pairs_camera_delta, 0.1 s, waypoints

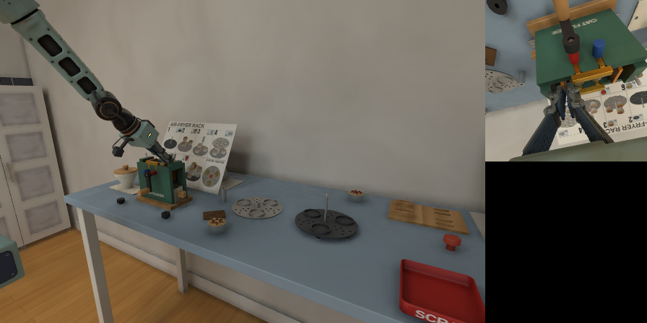R -262 -3 896, 39 54 75, -85 -11 52, 5. Base. Camera 373, -2 -97 -25

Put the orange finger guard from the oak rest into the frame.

position x=+1 y=+2 z=+1 rotation rx=+0.0 ry=+0.0 rz=+0.1 grip=+10 | base forward=+0 left=+0 turn_left=+0.0
